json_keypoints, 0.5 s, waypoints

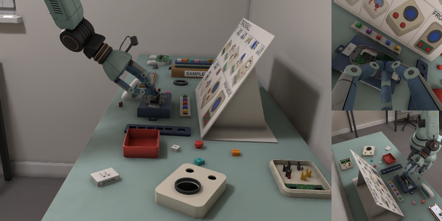R 466 238 77, 78 -16 -61, -24 -97 -4, 2, tips 0 -15 147, 6 2 147, -7 2 147. Base. Camera 271 -725 375, 24 91 -35, 97 -24 2
{"arm": {"points": [373.4, 257.3, 149.9, 469.1, 248.4, 77.1, 463.8, 226.8, 76.3], "thumb": [0.0, -14.5, 146.7], "index": [5.9, 1.5, 147.3], "middle": [-6.5, 2.0, 147.2]}, "base": [0.0, 0.0, 0.000]}

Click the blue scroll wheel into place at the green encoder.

{"arm": {"points": [373.9, 258.4, 150.1, 474.4, 269.9, 78.1, 459.3, 207.6, 75.6], "thumb": [0.0, -33.1, 146.6], "index": [34.2, 19.7, 144.7], "middle": [-34.0, 19.5, 144.6]}}
